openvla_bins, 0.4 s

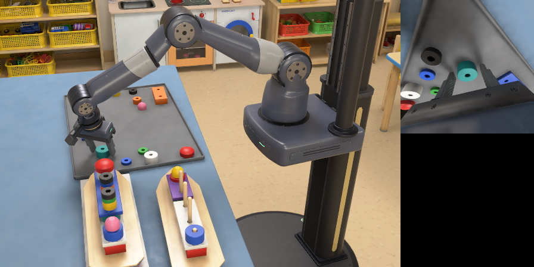R -304 50 1556, 10 64 76, -95 -17 27, 58. Base. Camera 865, 0 -86 -51

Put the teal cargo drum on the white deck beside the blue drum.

128 130 129 128 128 128 74 128 128 128
